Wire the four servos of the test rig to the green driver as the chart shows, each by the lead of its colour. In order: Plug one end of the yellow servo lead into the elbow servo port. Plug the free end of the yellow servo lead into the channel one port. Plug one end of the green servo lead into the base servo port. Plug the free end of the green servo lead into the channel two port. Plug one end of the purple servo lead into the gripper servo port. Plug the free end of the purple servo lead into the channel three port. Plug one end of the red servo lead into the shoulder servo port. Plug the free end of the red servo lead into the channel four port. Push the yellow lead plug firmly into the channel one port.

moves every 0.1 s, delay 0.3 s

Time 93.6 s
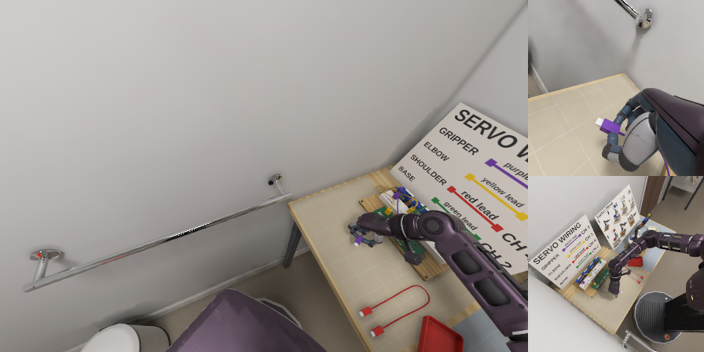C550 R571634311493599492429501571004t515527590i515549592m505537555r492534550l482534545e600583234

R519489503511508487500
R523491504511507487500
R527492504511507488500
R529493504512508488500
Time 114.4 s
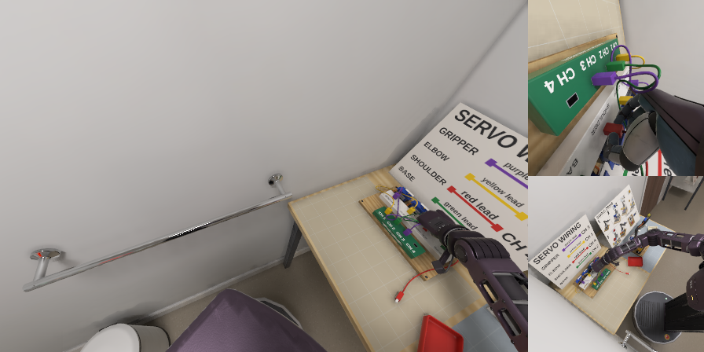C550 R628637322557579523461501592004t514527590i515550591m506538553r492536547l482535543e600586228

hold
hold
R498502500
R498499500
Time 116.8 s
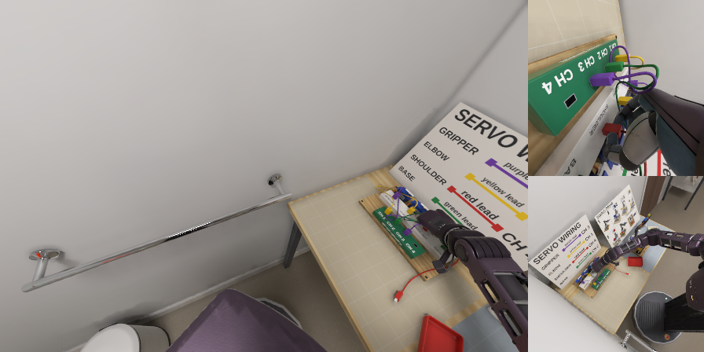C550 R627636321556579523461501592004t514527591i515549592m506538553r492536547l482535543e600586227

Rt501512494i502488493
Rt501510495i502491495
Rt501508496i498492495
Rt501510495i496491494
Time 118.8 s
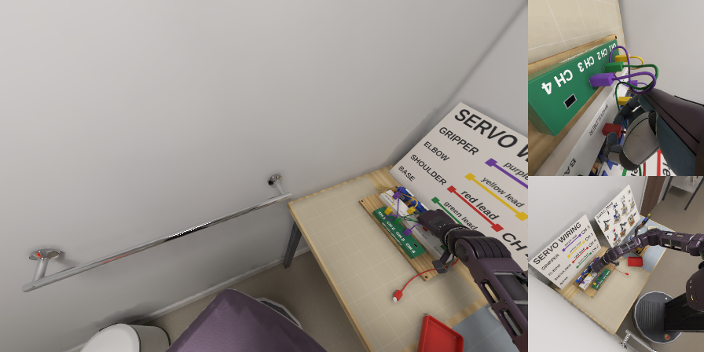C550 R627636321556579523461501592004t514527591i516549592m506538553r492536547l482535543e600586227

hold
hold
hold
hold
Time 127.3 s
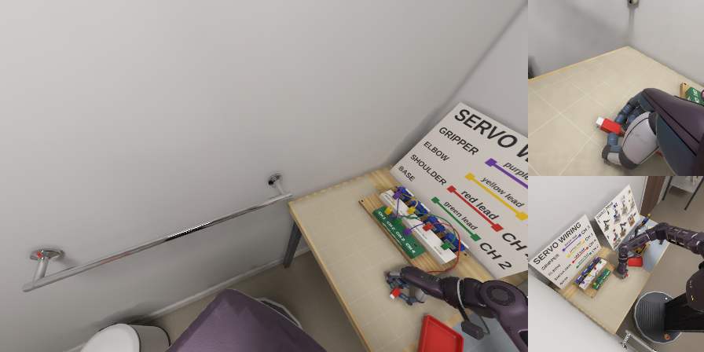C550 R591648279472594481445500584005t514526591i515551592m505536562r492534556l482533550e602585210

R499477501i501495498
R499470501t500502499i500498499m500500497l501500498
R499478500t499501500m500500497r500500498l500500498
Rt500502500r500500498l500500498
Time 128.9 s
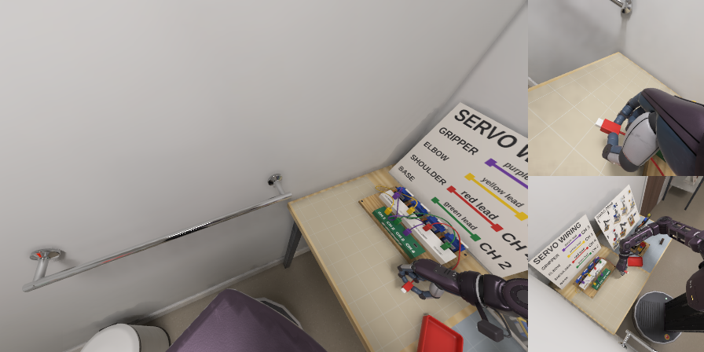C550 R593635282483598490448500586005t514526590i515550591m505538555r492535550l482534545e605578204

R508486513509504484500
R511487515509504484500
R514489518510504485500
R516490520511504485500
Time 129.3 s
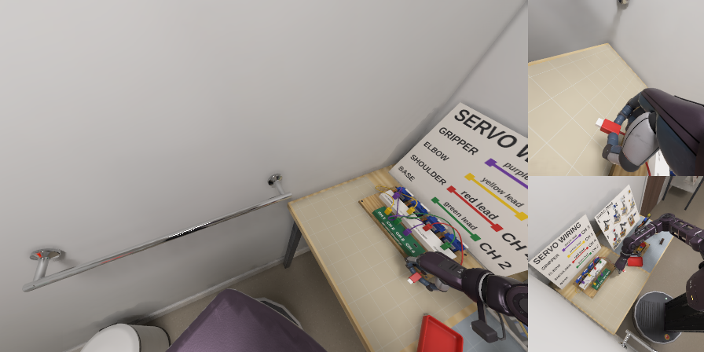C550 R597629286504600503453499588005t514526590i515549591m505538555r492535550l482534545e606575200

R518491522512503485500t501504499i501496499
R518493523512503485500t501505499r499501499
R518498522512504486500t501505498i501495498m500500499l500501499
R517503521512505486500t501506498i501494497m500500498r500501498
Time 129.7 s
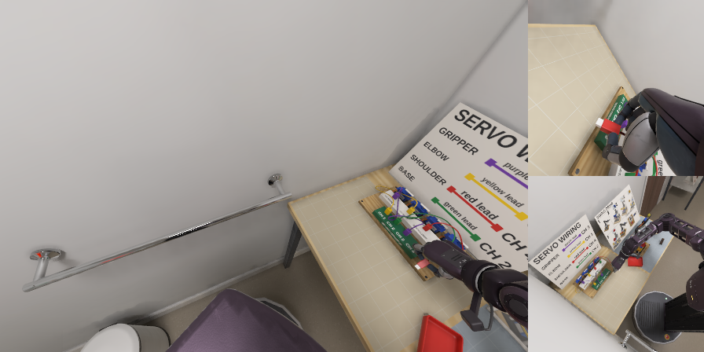C550 R604624294526595516458496591005t514526590i515549591m505538555r492535550l482534545e606575201

R516509518512504486500t501507497i501493496l500501499
R513513516511504487500i501492496r500501498l500500499
R510515512509503490500l500500499
R507515508507502492500
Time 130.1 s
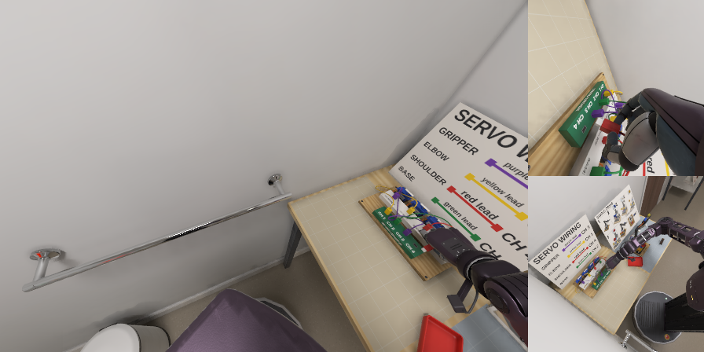C550 R612623304546584530461488592004t515527590i515549592m505538554r491535549l482535544e604580204

R503515504
R500515501502501498500t500506498i501494497m500500499
R498510500t500504499i501496498
Rm500500501r500500501
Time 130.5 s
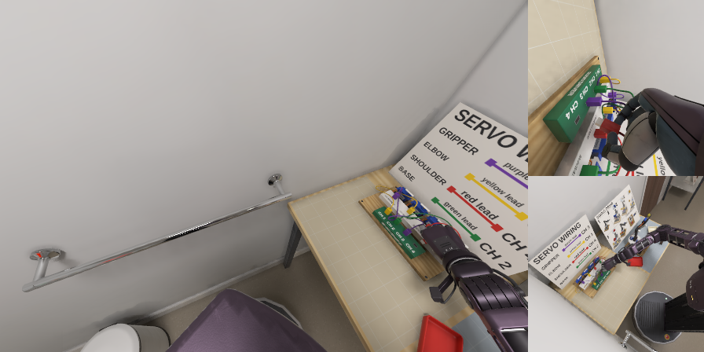C550 R617628309558571539463481591004t515527590i515549592m505538553r491536547l482535543e598590206

Rr500499501l501500501
Rm500500502r500499502
hold
R499500500499500500500
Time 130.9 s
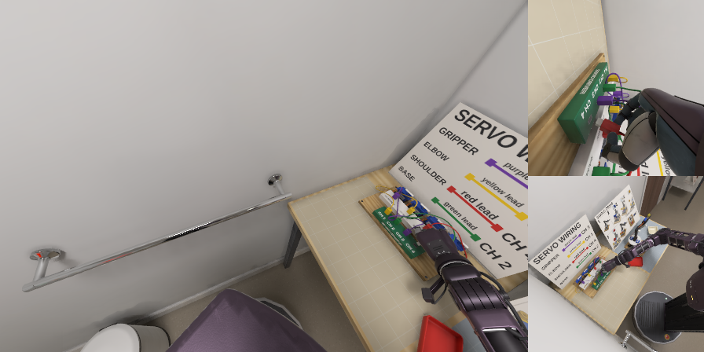C550 R618632309560570539463480591004t515527590i515549592m506538553r491536547l482535543e596593206

R498502499497500499500
R497503498496500498500
R497503498
R497502500
R498502501
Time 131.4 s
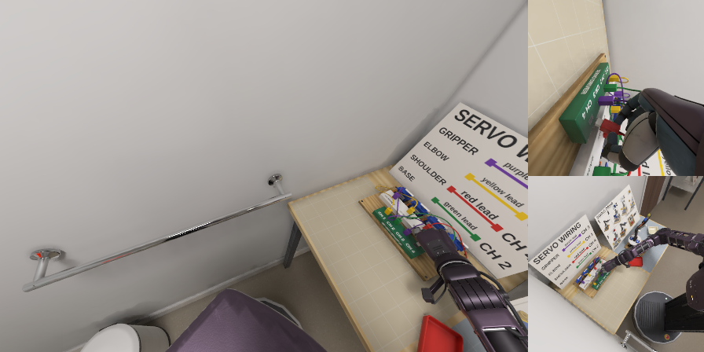C550 R617633309560570538463482591004t515527591i515549592m505538555r492535549l482535544e596593206

R499502502
R500501503
R500501503
R501501503
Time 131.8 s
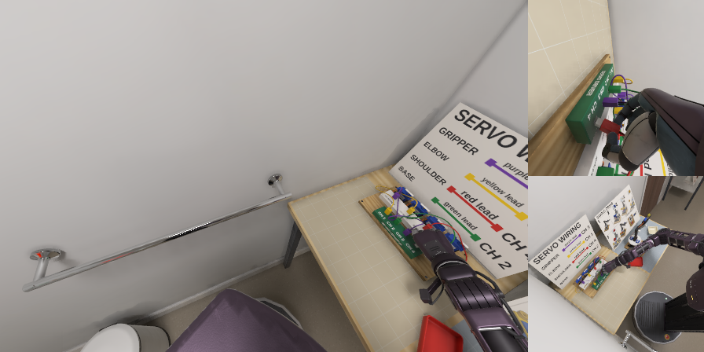C550 R617634309561570537463484592004t515527591i515549592m505538555r492535549l482535544e596594207

hold
R500501500
R499501499
R498502499
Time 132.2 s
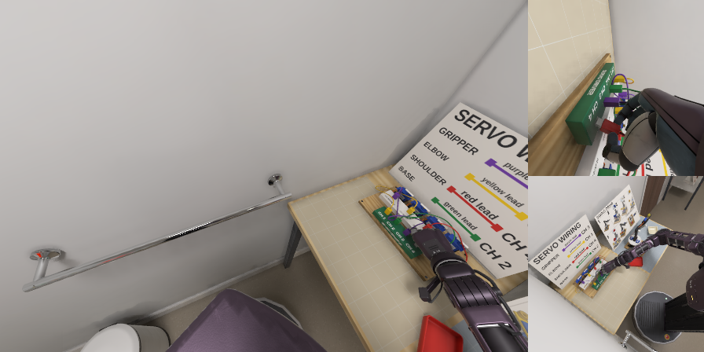C550 R617635310561570537463484592004t515527591i515549592m505538555r492535549l482535544e596594208

R497502499
R496502498499500500500i501495498m500500501l500499501
R495502498498500501500t501505498i501494497
R494503498497499502500t501506498i501493497m500500499r500500499l500500499
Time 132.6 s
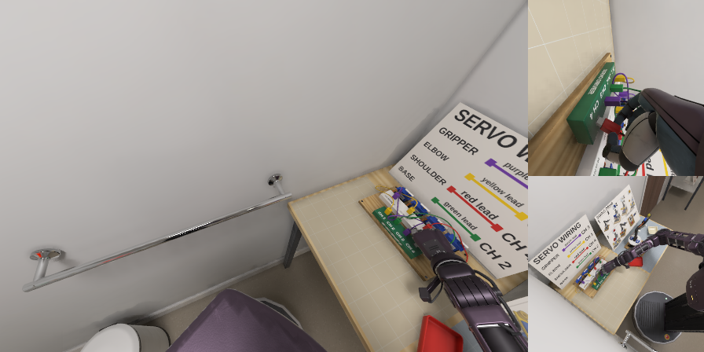C550 R617635310561570537463484592004t514527590i515549592m505538555r492535549l482535544e596594208

R494503498497499503500t501506497m500500498r500501498
R494503498496499505500t502507497i502492496
R495503499496499505500t502508497i502491496
Ri501491495m500500499
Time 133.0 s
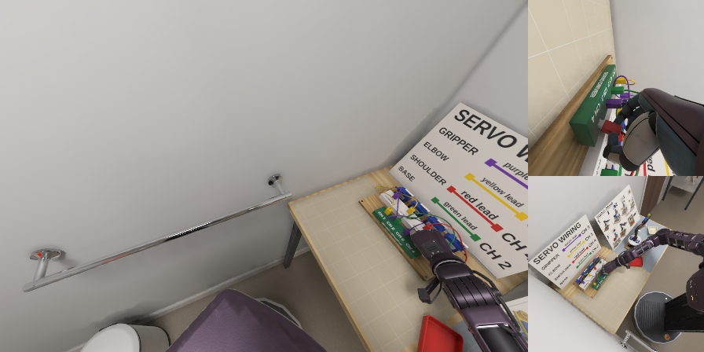C550 R616635309560572536463486592004t514527590i515549592m505538555r492535549l482534544e596593208

hold
hold
hold
R498503500499500499500t503512495i503488493
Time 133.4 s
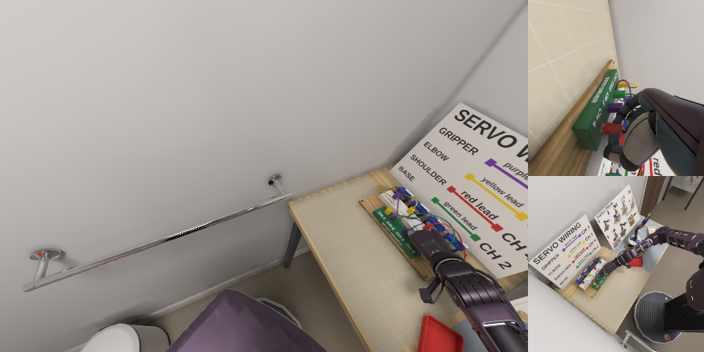C550 R614636308556576533462487592004t513527590i516549592m506538553r492536547l482535543e598591208

R498505500498500499500t503515493i503485491
R498507500t503515492i503485490
R498508500497500500500
R498509500497501499500i503484490
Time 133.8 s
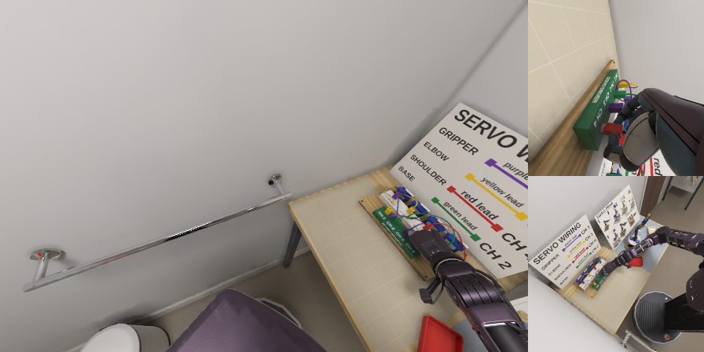C550 R614636308556576533462488592004t513527590i515549592m506538553r492536547l482535543e598591208

R499507500
R499506499498500500500
hold
hold
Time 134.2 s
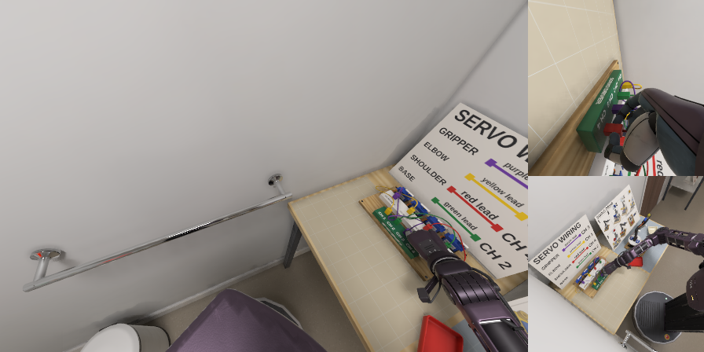C550 R614637309557576531462491592003t512528590i516550592m506538553r492536547l482535543e598592209

R499502500
R499499500
R499497501
hold
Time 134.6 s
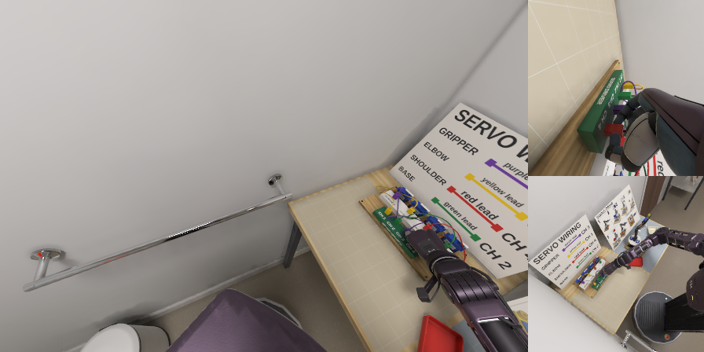C550 R614637309557576531462491592003t512528589i515550592m506538553r492536547l482535543e598591210

R498497501t503511495i502488493r500500499l500501499
R498497500t503510496i502489494
Rt503511495i502488493
Rt502513494i501486492
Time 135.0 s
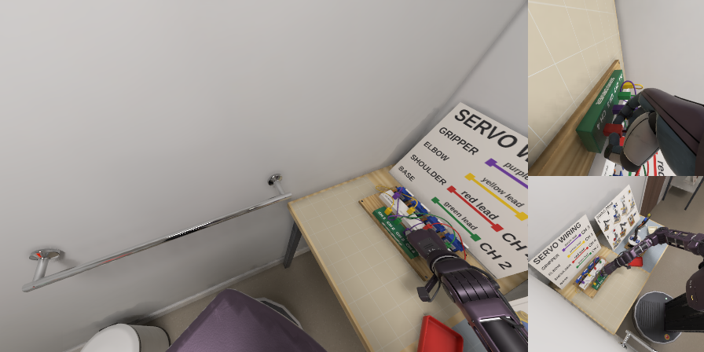C550 R614637309557577530462492592003t513527590i515549593m506538553r492536547l482535543e598591210

Rt502515492i502485490
Rt503517491i504484489
Rt502515492i502486490m500500501r500500501l500499501
Rt502508496i501493494m500499504r500498502
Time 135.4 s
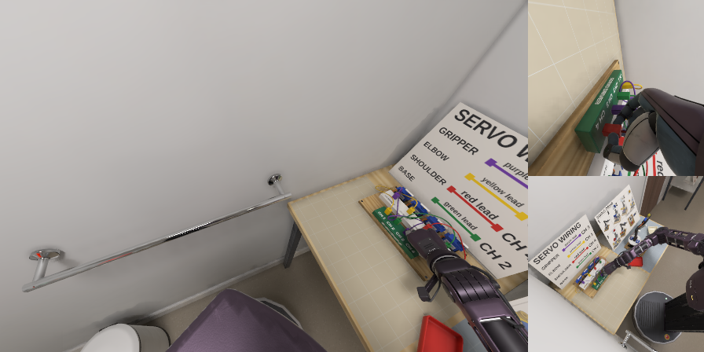C550 R613637309557577530462492592004t514527591i515549593m506538553r492536547l482536542e598591210

Rt501501499i500502498m500501506r500498505l501497505
Rt501498500i499505499m500499508r500498507l501498507
Rt501497500i499505499m500500507
Ri499504500m499500505
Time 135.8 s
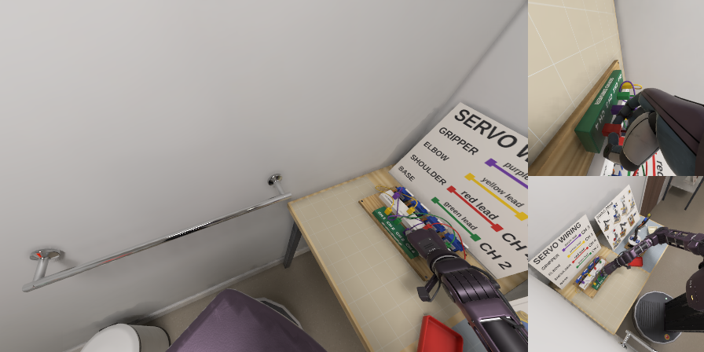C550 R613637309557577530462492592003t514527591i516549593m506537554r492535548l481535543e598591210

Rt500499500i499503500m499500503r500500502
Ri499503500
R498497501m500500502
R496492500
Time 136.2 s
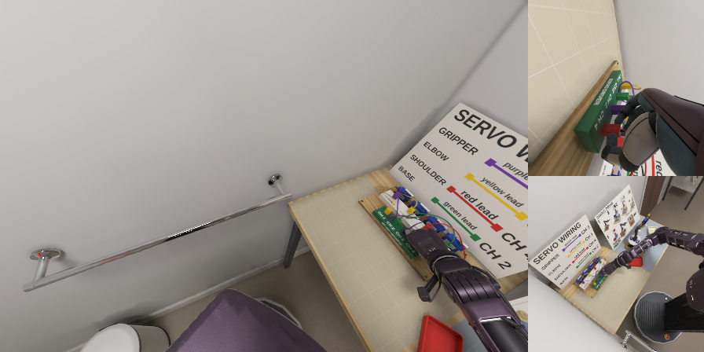C550 R613636309557577530462492592007t515525590i515553591m505537562r492533554l482533550e598591210

R494485500500501500500t499495501i498508501m500501501
R492478500499502501500i499505501m500500499e506491499
R491472504498504502500t500496500i500502500m500500498
R490468512497506504500
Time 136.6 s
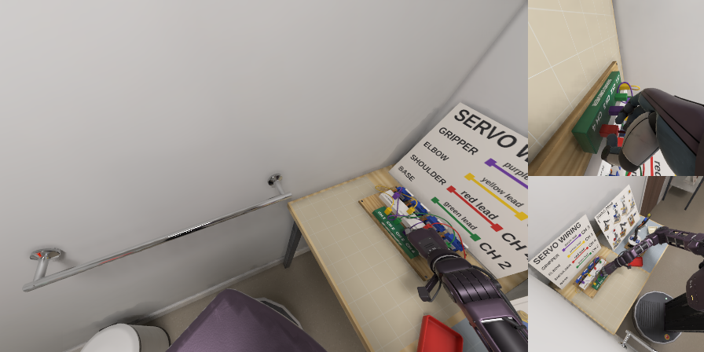C550 R613635309557577530462492592009t515525590i515555591m505536564r492533556l482533550e598591209

R489466519496508507500
R490467524495510508500i500499500
R492472523495509508500
R494477520496508507500
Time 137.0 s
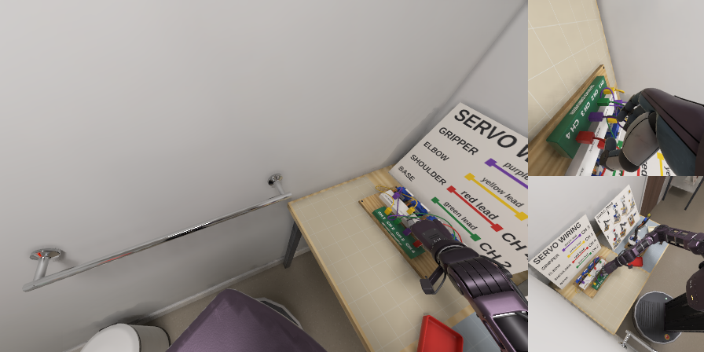C550 R610624310556579525468493594016t514520591i514560591m505537563r492533556l482533550e600587212

R496484513498506505500
hold
R498498501
hold
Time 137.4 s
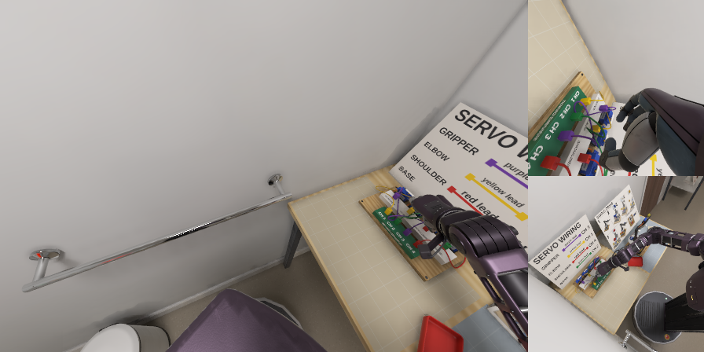C550 R606613319549586513481496598015t514520591i514559591m505537563r492533556l482533550e601584226

hold
hold
hold
R496506508499496502500t500505500i500495500
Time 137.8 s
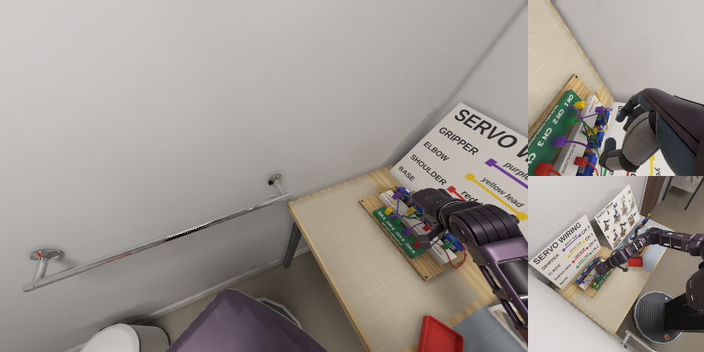C550 R606611320547587511483496599015t514520591i514559591m505537563r492533556l482533550e601584228

R493513517498492504500
R491520526496488506500i500495500
R489524530496486506500t500502500i500497500
R491525526497488505500
R495525519498491504500t500498500
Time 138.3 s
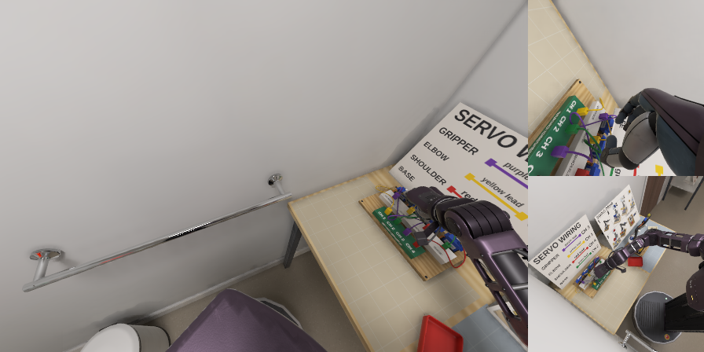C550 R604615325543589513476498597010t514523591i514555592m505536563r492533556l482533550e600584231

R500523510t500502498i501495498m500500499r500501499l500500499
R502522504t500502500i500499500m501500500r500501500l500500501
R502518501500500500500t501504498i501496498m500500499r500500499l500500499
R501513501t500500501i499502501m500500501r500500501l500500501
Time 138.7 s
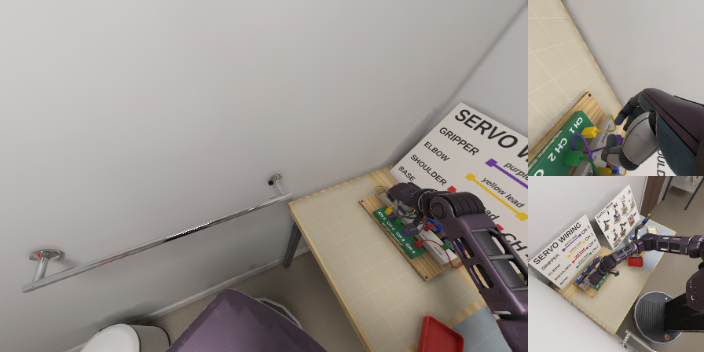C550 R601626334534593514461500592008t514524591i515553592m505536563r492533556l482533550e597584241

R500508500
hold
Ri500501500
hold
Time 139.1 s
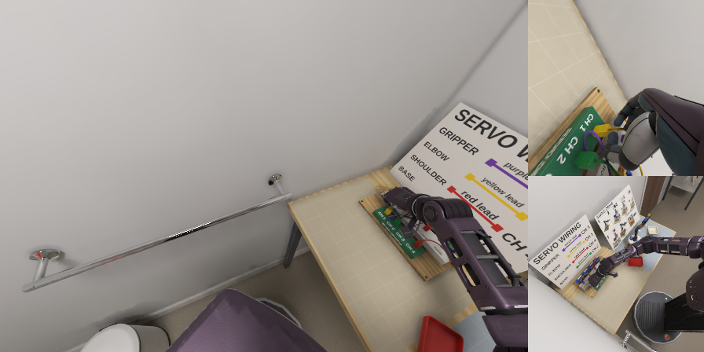C550 R603633335534593514461500592004t515527590i515551591m505536562r492534555l482533550e594587242

hold
R499500502
R499500503
R499500502
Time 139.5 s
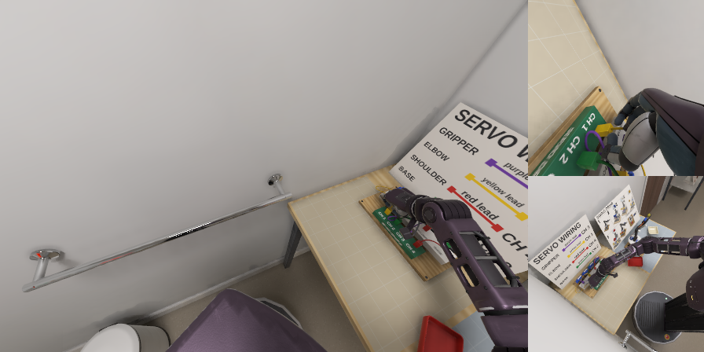C550 R603633335534593514461500592006t515526591i515553592m505536563r492534556l482533551e594587242

R499501501
hold
hold
hold
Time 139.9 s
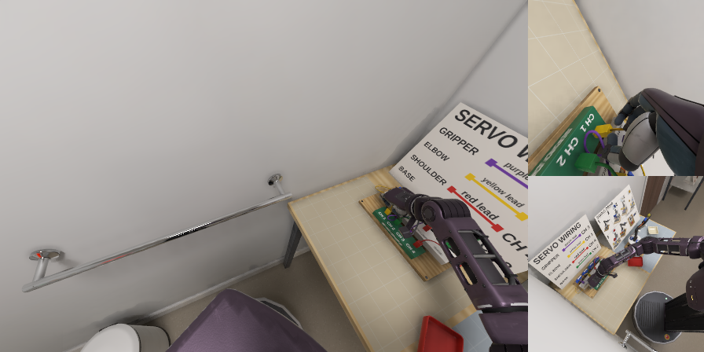C550 R603633336534593514461500592006t515526591i515553592m505536563r492534556l482533551e594587243

Rt500505500i500495500
hold
Rt500501499i500499499
Rt501505497i501497498m500500499r500500499l500500499
Rt502511494i502491495m500500497r500500497l500500498
